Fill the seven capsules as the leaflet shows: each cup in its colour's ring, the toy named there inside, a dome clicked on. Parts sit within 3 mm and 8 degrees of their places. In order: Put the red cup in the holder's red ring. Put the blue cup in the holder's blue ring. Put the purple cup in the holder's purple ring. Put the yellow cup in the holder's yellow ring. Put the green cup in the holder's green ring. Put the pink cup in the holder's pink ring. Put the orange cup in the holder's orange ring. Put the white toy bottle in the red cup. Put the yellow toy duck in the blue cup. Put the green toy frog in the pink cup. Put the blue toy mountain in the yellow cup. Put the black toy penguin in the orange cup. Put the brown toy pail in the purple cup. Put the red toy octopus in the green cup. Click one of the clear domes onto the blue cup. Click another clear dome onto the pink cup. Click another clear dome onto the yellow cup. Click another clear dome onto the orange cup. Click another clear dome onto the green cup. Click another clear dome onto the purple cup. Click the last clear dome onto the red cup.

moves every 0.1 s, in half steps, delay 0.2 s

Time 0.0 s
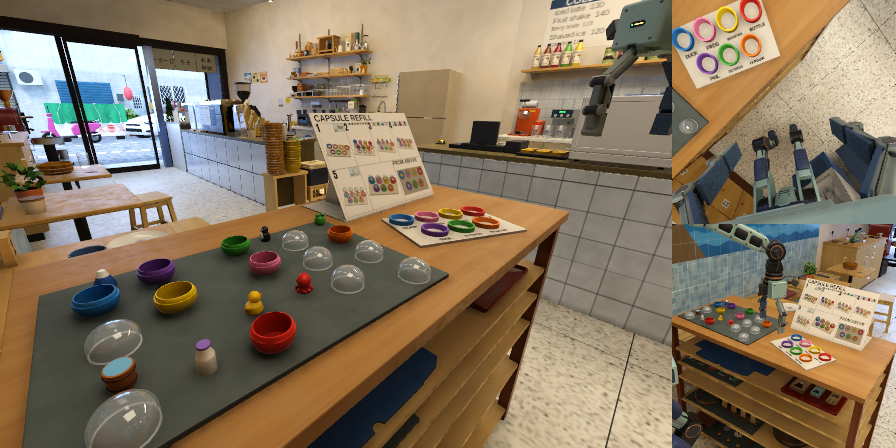C520 R618509379500600499597500526138e614412296

hold
B502502504
B507506515
B513511531
B519517545
B525523557
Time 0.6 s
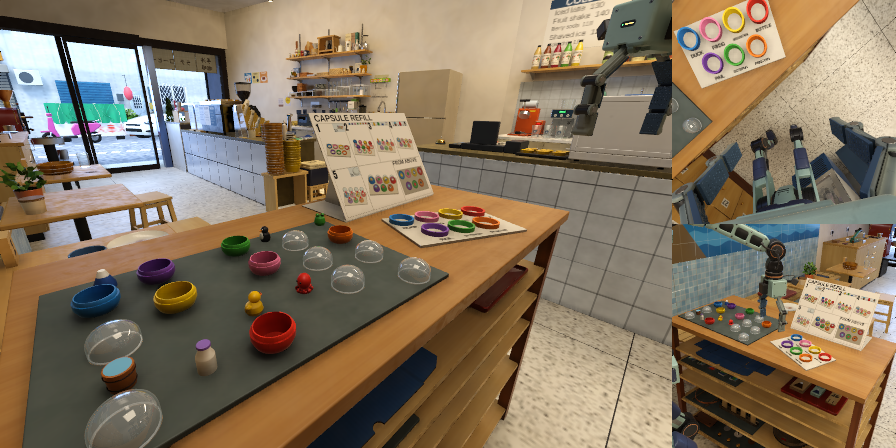C520 R612509380499600500596501528138e612412296

B528526564
B530527569
B530528570
B529528569
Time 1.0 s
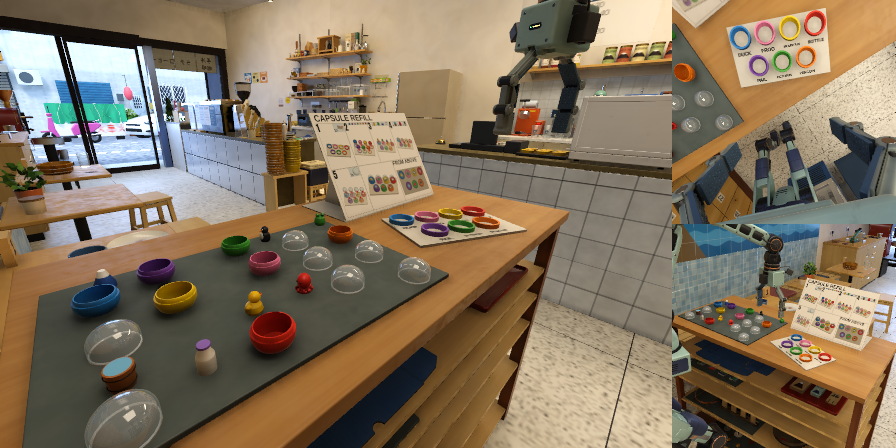C520 R578509385500600499589500545138e594412302

B526525563
B523521554
B519517543
B513511530
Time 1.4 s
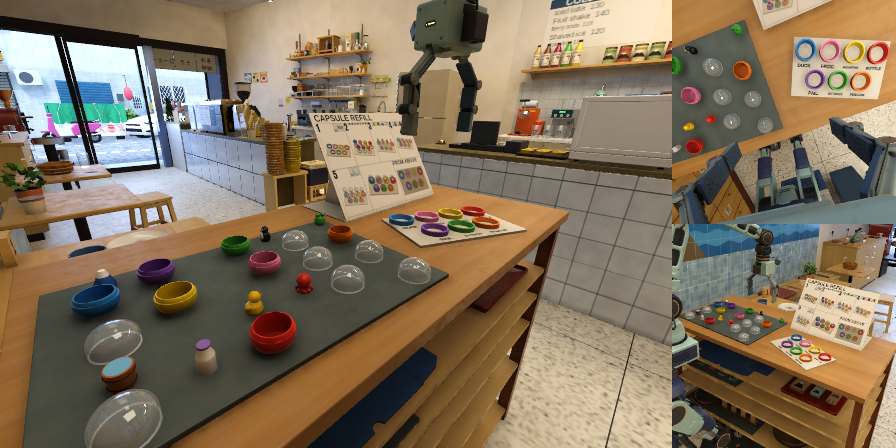C520 R539509383500600499578500562138e571412305

B506505514
hold
hold
hold
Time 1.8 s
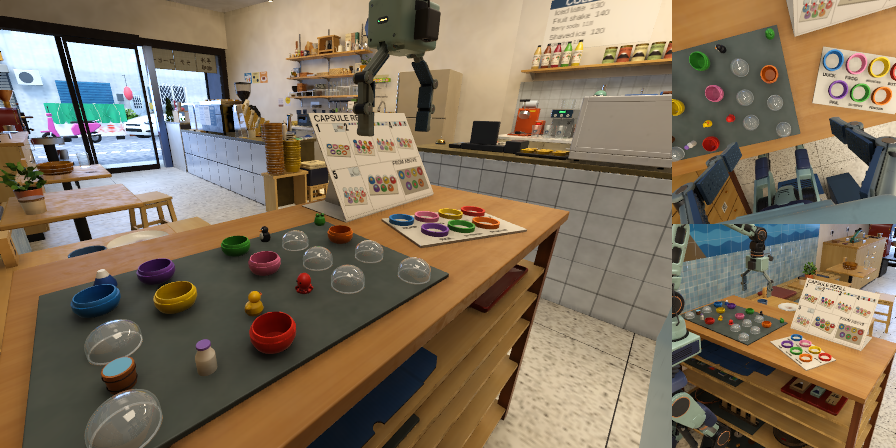C520 R525509380501600499573500568138e560412305

hold
R486510486500498500460
R468524469502494501460
R450536452503492502460
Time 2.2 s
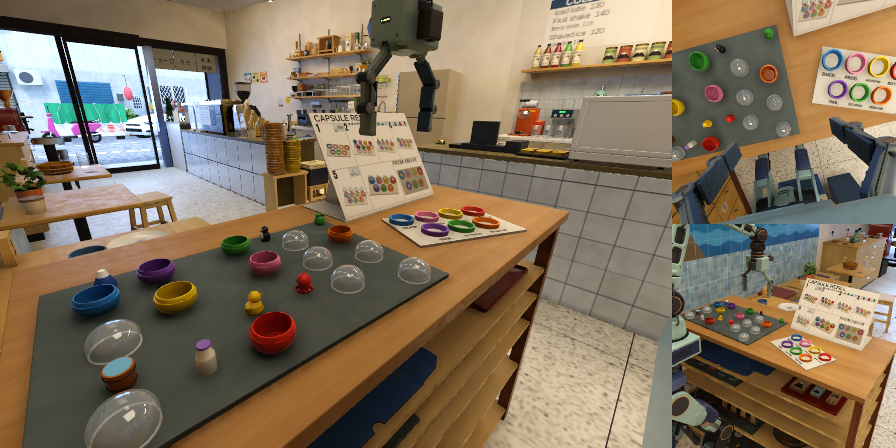C520 R525509380500600499574500568138e561412305

R439542440503492502460
R433546434503490502460
R433548434502488504465
R435546435502488504500
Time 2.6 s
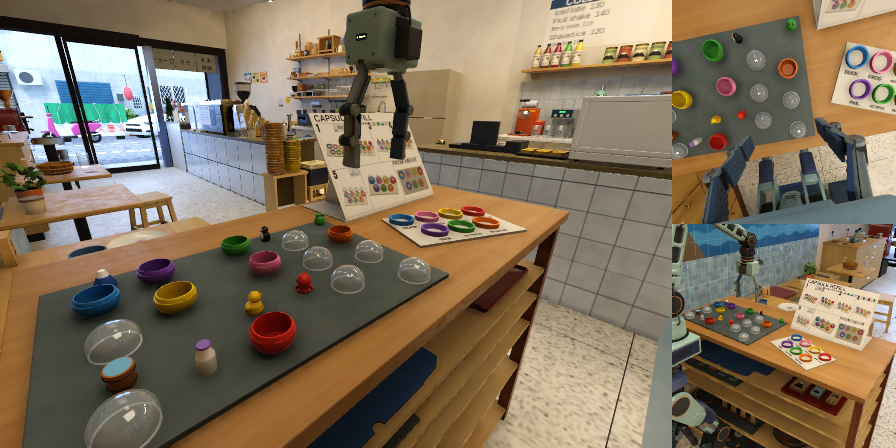C520 R514518369499600501569500572096e560411302

R436544433502490504500
R437544429502490504500
R438544427502490504500
R437544425502490504500
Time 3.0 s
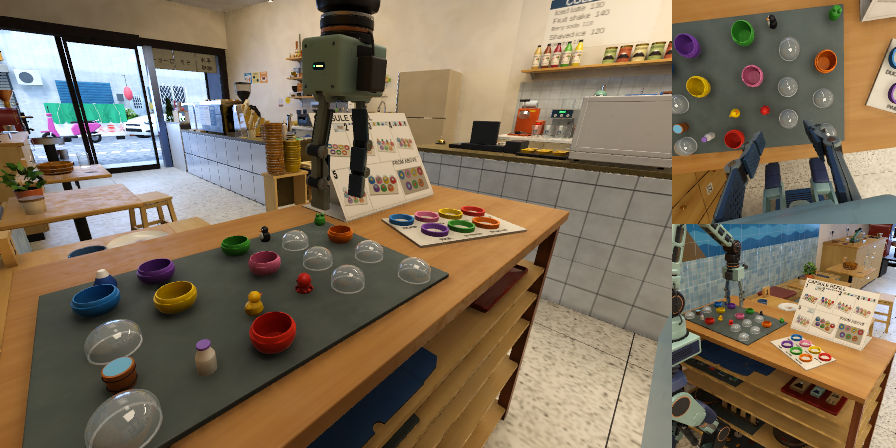C520 R500528354497600504563499577068e557411300

R440542424502490504500
R441542422501488506500
R444542422501488506500
R452542432501490503500
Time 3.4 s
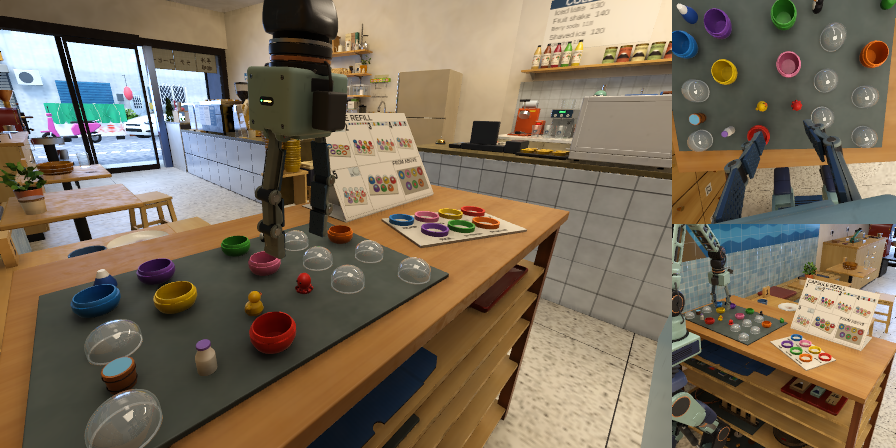C520 R487537337494600505557499582068e551412299

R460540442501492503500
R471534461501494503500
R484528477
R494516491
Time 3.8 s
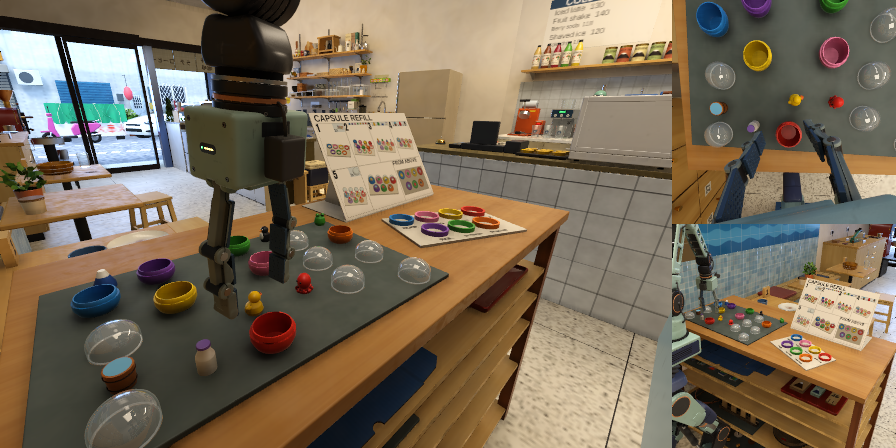C520 R478545324492600506552499586068e543415298

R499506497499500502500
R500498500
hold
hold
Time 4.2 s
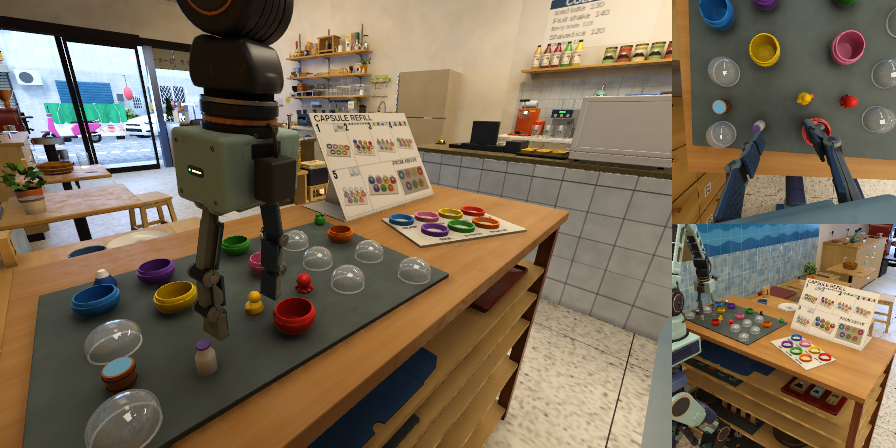C520 R476549321491599506551500586068e540416298

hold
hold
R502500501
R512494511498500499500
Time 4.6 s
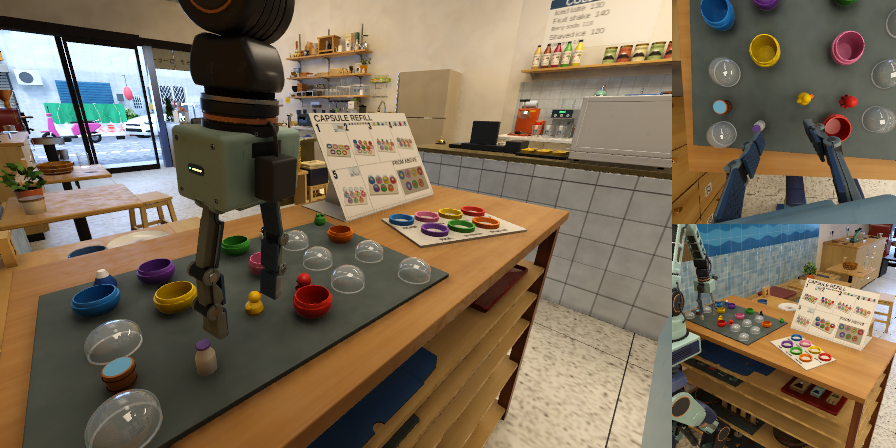C520 R476549321491599505551500586068e540416298

R525486524498500496500
R543484541496500492500
R554490548494500491500
R553494550494500491500
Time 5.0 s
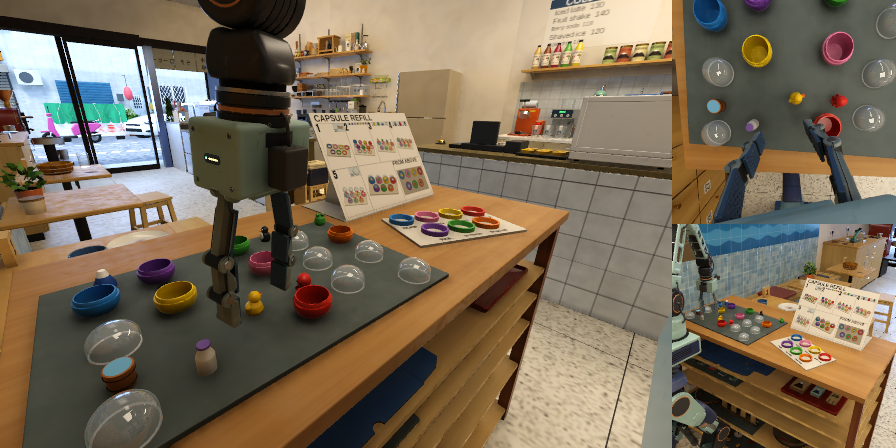C520 R480547325493600504550500586068e542415299

R546500543494500491500
R530510527497500493500
R514516514
R507512504
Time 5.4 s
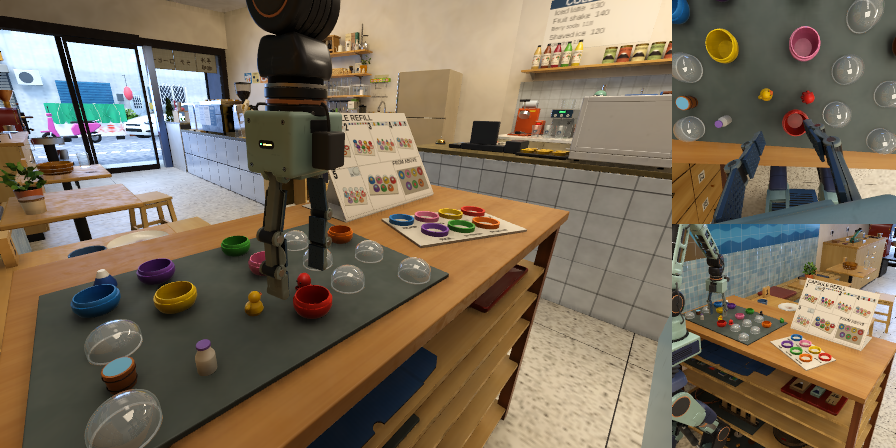C520 R490546334498600500551501586068e546415303

hold
hold
hold
hold
hold
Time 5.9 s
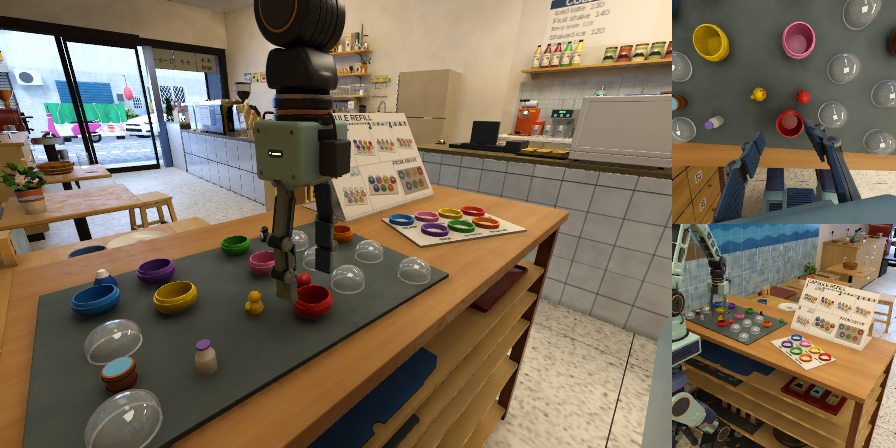C520 R492549336500600500551500586068e545416304

hold
R503520509
R509538518
R509544516
R504536505
R500522500
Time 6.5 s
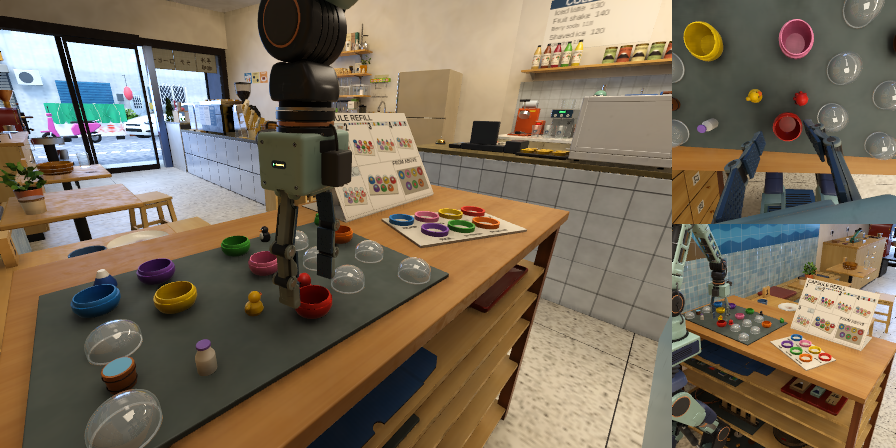C520 R493553338500600500551500586068e543417307

hold
hold
R500498500500500500481
R500500500
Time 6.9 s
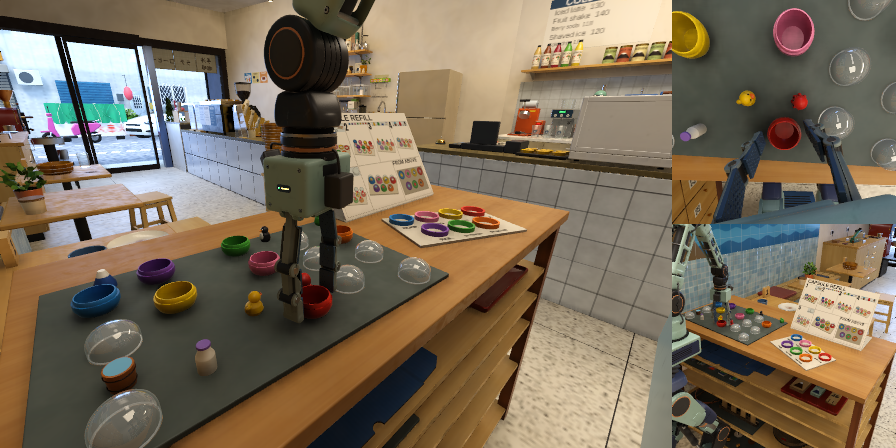C520 R493558338500600500551500586069e540419309

hold
hold
hold
hold
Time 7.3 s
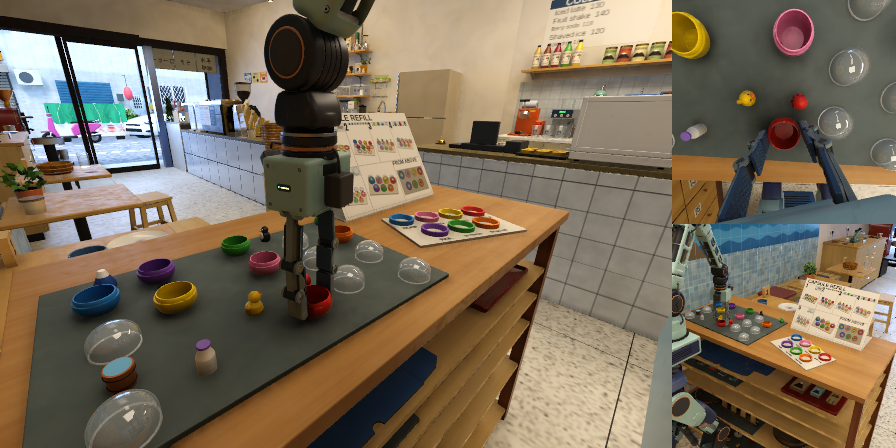C520 R493558338500600500551500586052e540419309

R501474498500500500497
R503448502
R520436521500504500500
R540442541501508498500
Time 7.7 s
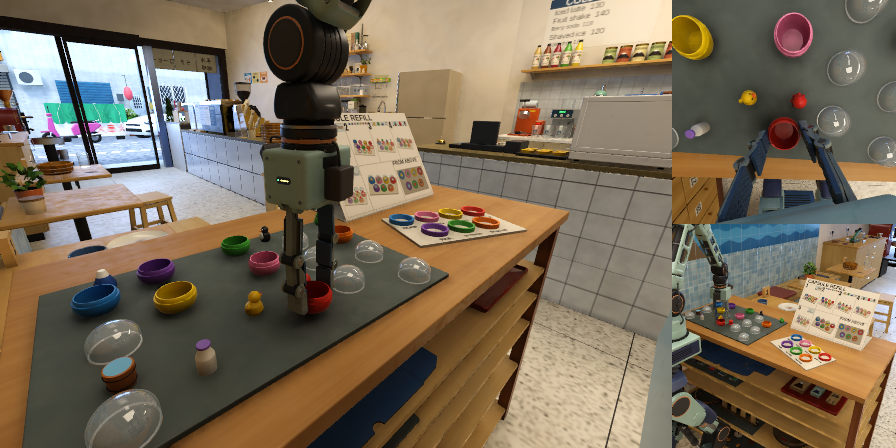C520 R493554338500600500551500586051e541418308

R557460562500520500500
R568482572500530500500
R573494578500532500500
R574498580501528498500
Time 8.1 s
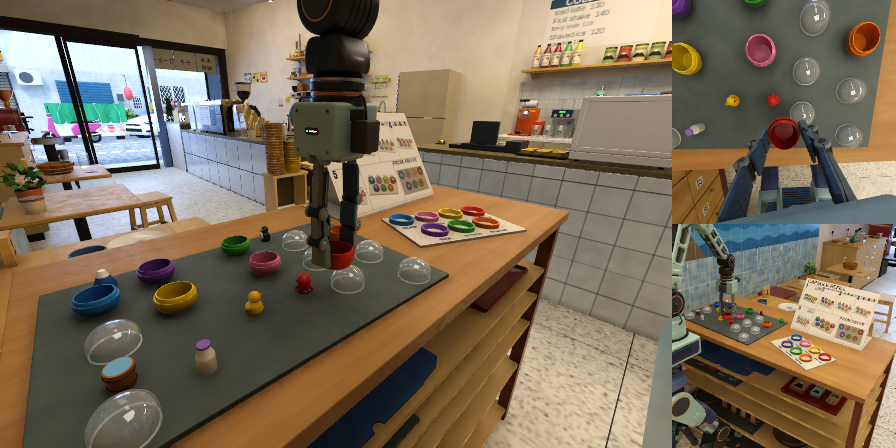C520 R503543349500600500560500580051e550414305

R575500582501528498500
R577500580501528498500
R577500580501526498500
R575500579500526500500
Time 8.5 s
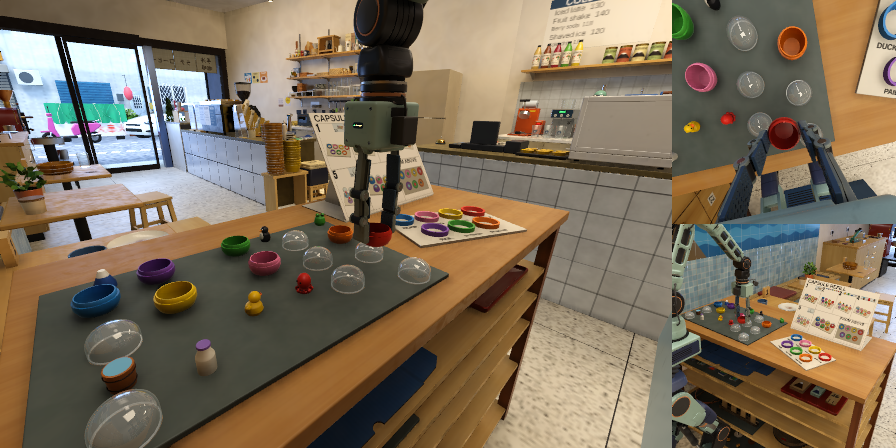C520 R516543364500600500574500567051e554415310

R577500580500528500500
R578498581501528498500
R577498580503526499500
R575500582503526499500
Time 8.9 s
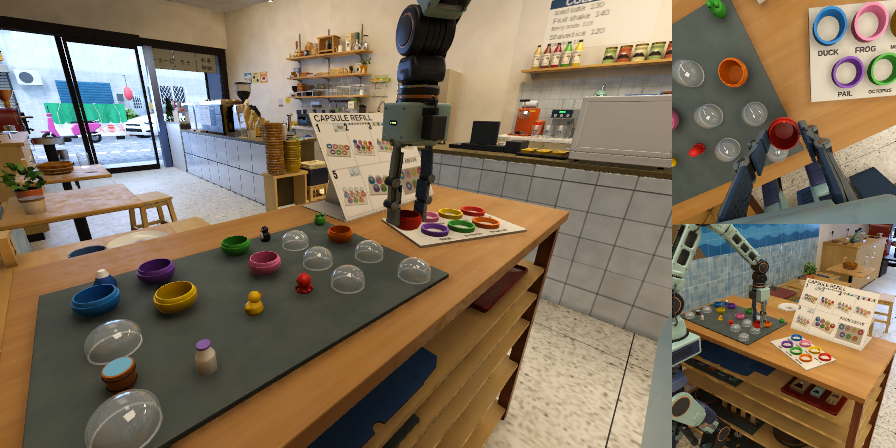C520 R535543384500600499588500548051e556417318

R575500582501528498500
R575500582501528498500
R578500581502528501500
R578498581502528501500
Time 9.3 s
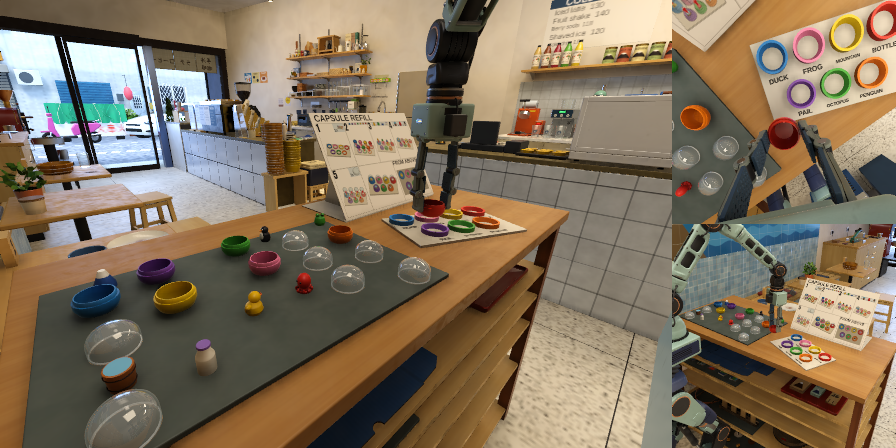C520 R549543400500600500595500532051e559422329

R578498581501528498500
R575500579501526498500
R575500579503526499500
R577500583503528499500
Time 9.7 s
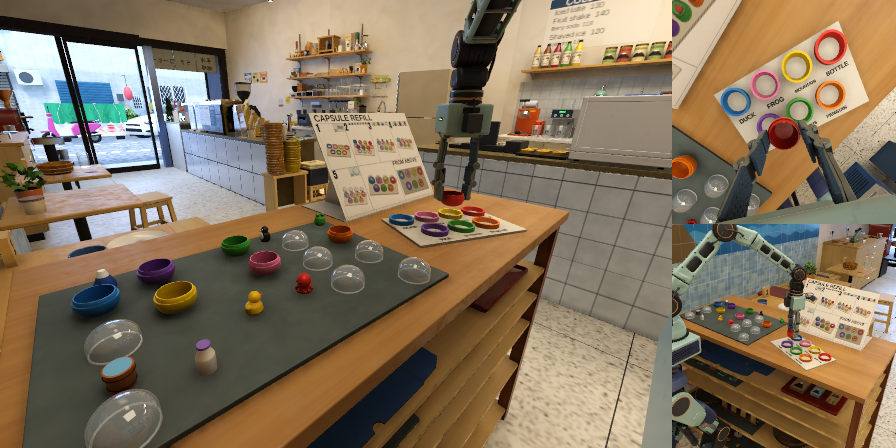C520 R568542420500600499600500508051e563431341

R575500582503528499500
R573502578502528501500
R566504570502526501500
R555508561503524499500
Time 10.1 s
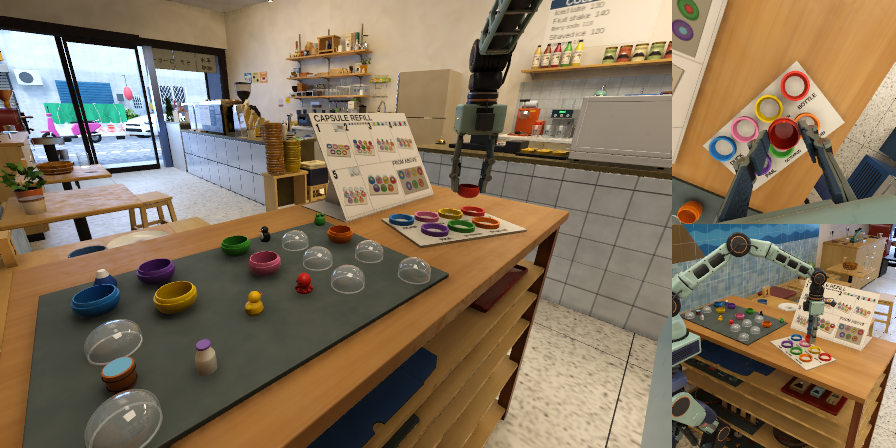C520 R582542436500600500599500490051e569444354

R539514543503514499500
R524518526
R511512512
hold
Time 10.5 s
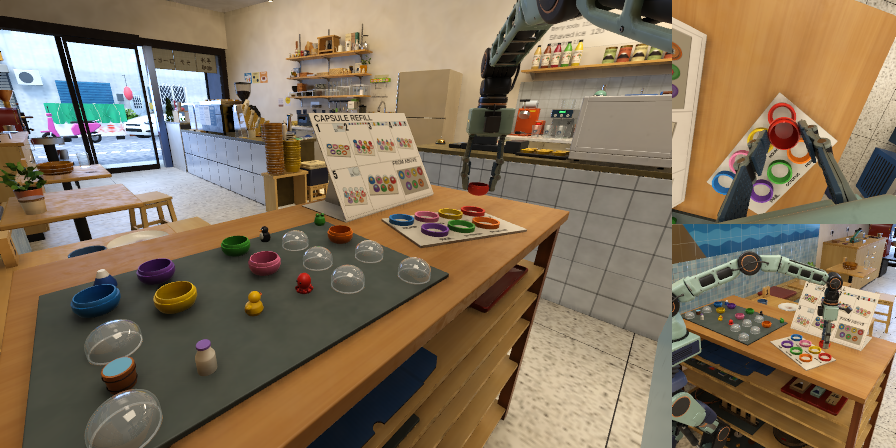C520 R595545450500600500596500473051e577460364

R499500502
R497500501501500498500
hold
hold
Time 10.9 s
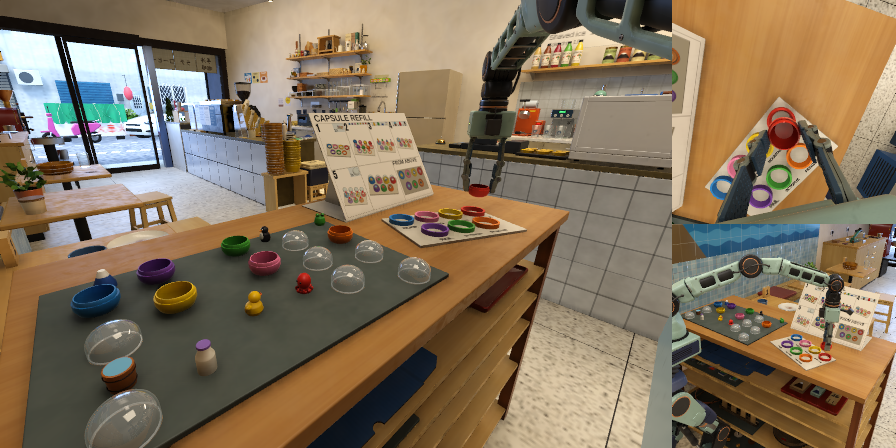C520 R595546451500600500596500474051e579462365

hold
R502500501
hold
hold
hold
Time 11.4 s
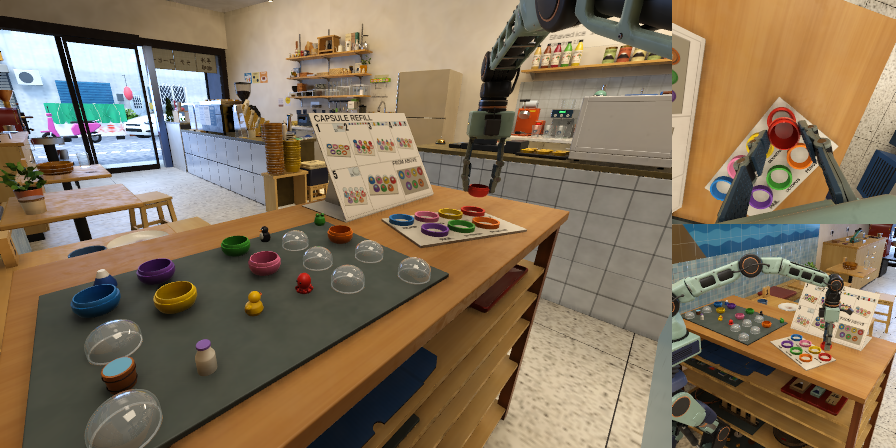C520 R595546451500600501596500474051e578462365

hold
R497520501
R495538504
R494546506
R497540505
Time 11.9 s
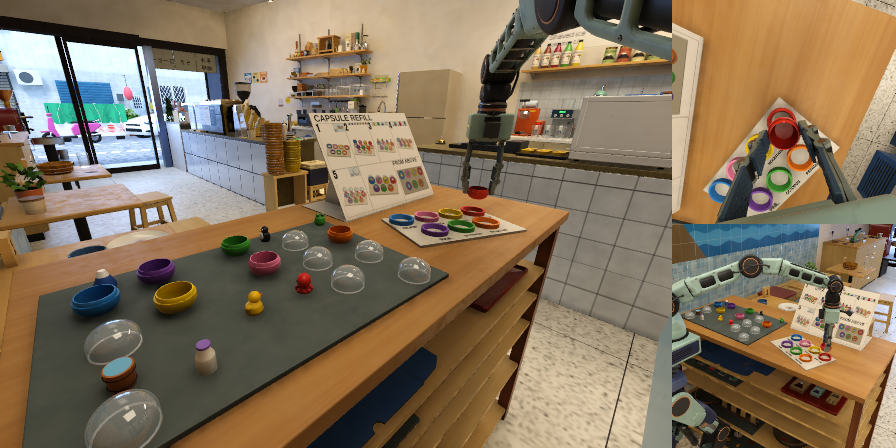C520 R595549451500600501596500474051e578463365

R499534502
R499528502500500500512
R500516500
R500504500
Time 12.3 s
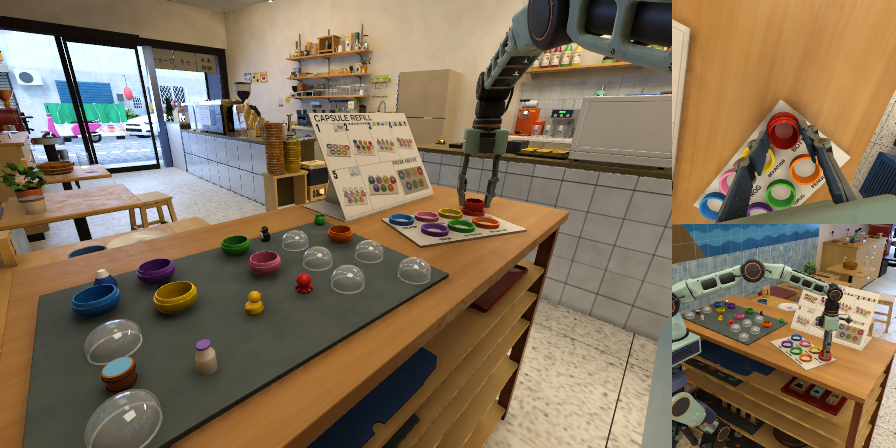C520 R594557452501600500596500474051e578467367

hold
hold
hold
R500476500
R495452497500500500505
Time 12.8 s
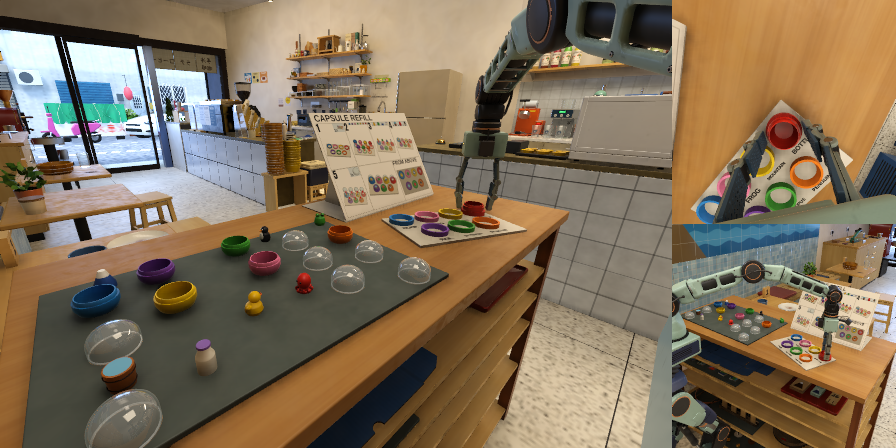C520 R594558452500600500596500474063e578468367

R470448480500496500500
R441462463500488500500
R420478451500480500500
R412488444500474500500
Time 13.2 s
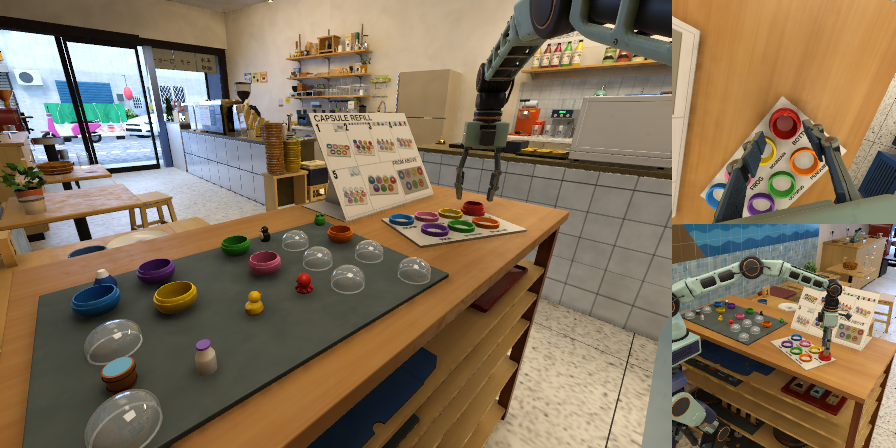C520 R592551450500600501597500475068e576462365

R411496443497474501500
R410498444497476501500
R408500443500476500500
R408498443500478500500
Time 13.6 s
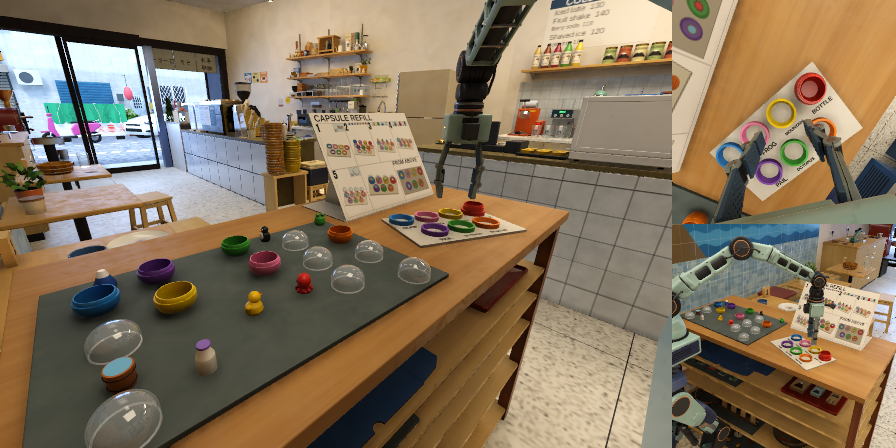C520 R576548440500600501599500490068e566446356

R410496444497478501500
R410498444497478501500e460474463
R408500443499476502500
R408498443500476500500
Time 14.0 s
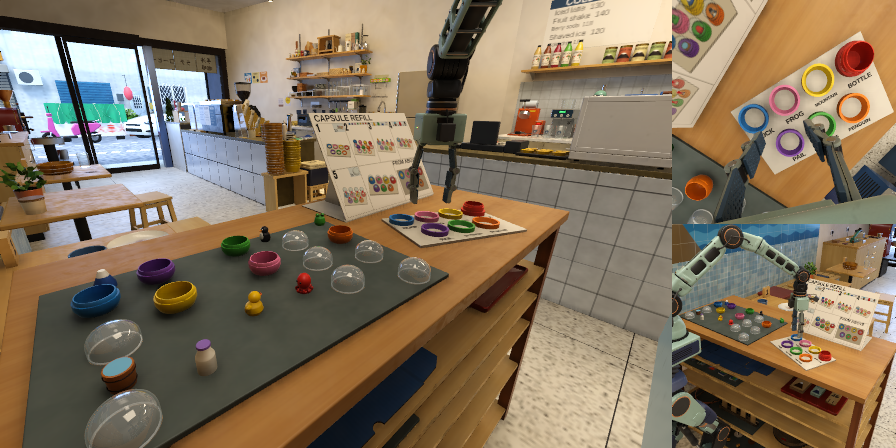C520 R554547425500600501600500509068e557437347

R411498443498478499500
R410498444497478501500
R410498444499476502500
R410500444500476500500
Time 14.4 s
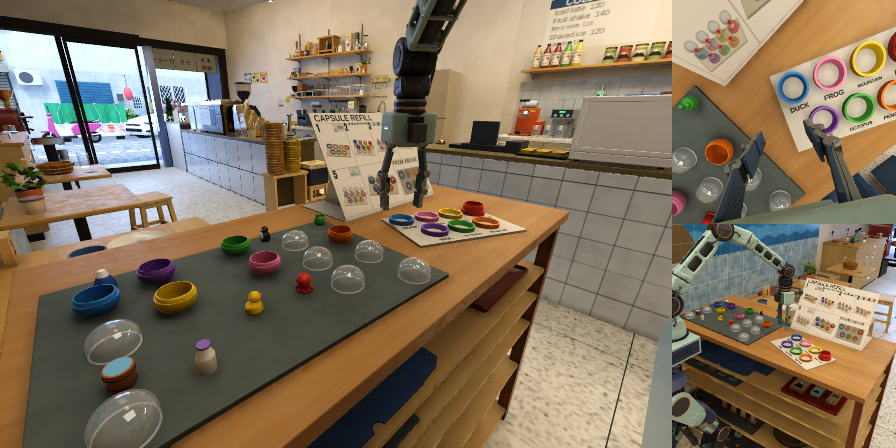C520 R534547412500600501596500527068e550432338

R408498443500478500500
R408498443500478500500
R411498443497476501500
R411498443497476501500
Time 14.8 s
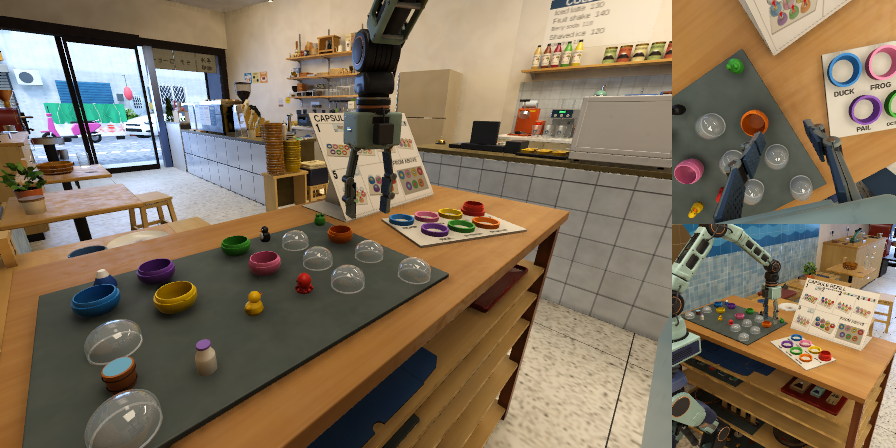C520 R515547400500600501590500543068e543429331

R408500443500478500500
R410500444500478500500
R408498443499476502500
R410498444499478502500
